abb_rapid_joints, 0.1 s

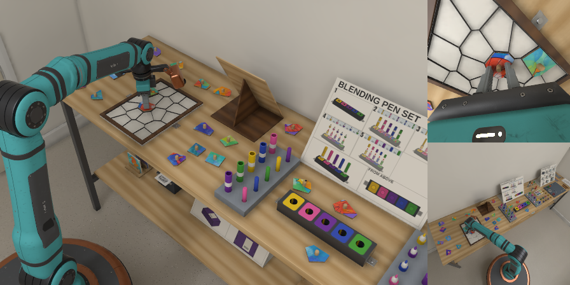R joints -50 7 104 0 69 58, 479 495 31, 0 0 -100, 14 99 0, 27. Base. Camera 370 -842 1092, 19 69 -69, 96 -27 -1
MoveAbsJ [-49.9,6.7,103.6,-0.2,69.4,58.1], vmax, fine, tool0;
g_MoveTo 26.7;
Set_base [0.0,0.0,0.0];

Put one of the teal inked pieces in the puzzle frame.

MoveAbsJ [-51.0,5.9,101.9,-0.2,71.8,59.3], vmax, fine, tool0;
Set_base [0.0,-0.2,0.0];
